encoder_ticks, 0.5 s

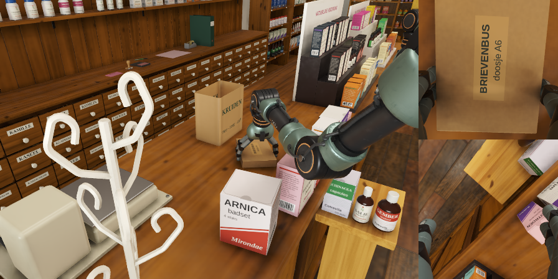R joints 57 0 59 0 -116 -90, 657 -237 222, 0 0 -100, 0 100 0, 126, tips 0 -75 146, 12 74 147, -12 74 147. L joints 30 8 68 9 -84 79, 635 292 27, 25 -3 -97, -14 -99 0, 115, tips 0 68 146, 12 -65 147, -12 -65 147. Torso joints 939. Camera -249 625 584, 87 -16 -47, -19 -98 -1
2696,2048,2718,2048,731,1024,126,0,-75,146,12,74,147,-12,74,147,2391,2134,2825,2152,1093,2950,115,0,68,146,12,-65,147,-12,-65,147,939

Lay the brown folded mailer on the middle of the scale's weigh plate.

2696,2048,2718,2048,731,1024,126,0,-75,146,12,74,147,-12,74,147,2403,2140,2886,2156,1020,2959,100,0,60,148,12,-57,148,-12,-60,148,939
